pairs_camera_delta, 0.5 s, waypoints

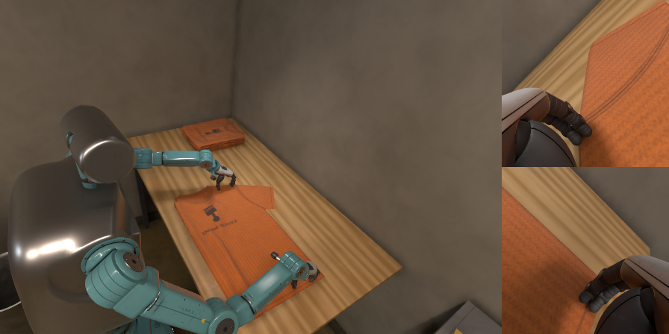R 194 433 1081, -9 80 59, 84 -25 47, 59, tips 15 10 124, 21 84 125, 4 84 125. L -132 100 1478, -9 80 60, -84 26 -47, 59, tips 15 -10 124, 21 -84 126, 4 -84 125. Base. Camera 1788, 10 -80 -59

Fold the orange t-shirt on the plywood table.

R: position x=-1 y=+6 z=+5 grip=+1 thumb thumb_x=+0 thumb_y=+0 thumb_z=+0 index index_x=+0 index_y=+0 index_z=+0 middle middle_x=+0 middle_y=+1 middle_z=+0 | L: position x=-1 y=+7 z=+5 grip=+1 thumb thumb_x=+0 thumb_y=+0 thumb_z=+0 index index_x=+0 index_y=+0 index_z=+0 middle middle_x=+0 middle_y=+0 middle_z=+0 | base forward=+0 left=+0 turn_left=+0.0
